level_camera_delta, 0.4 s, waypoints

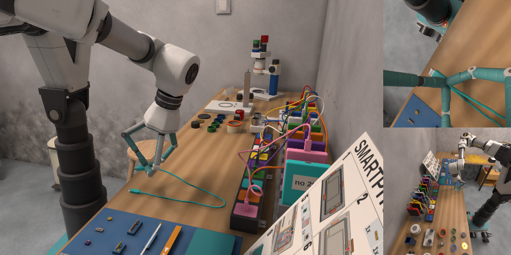R -122 372 637, -32 94 9, 91 33 -26, 2, tips 0 -8 164, 6 2 168, -8 2 167. Base. Camera 409, 0 36 93, 100 1 0

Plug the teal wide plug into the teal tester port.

R572461487492502469498t500506497i487495492m513495492 B500500500
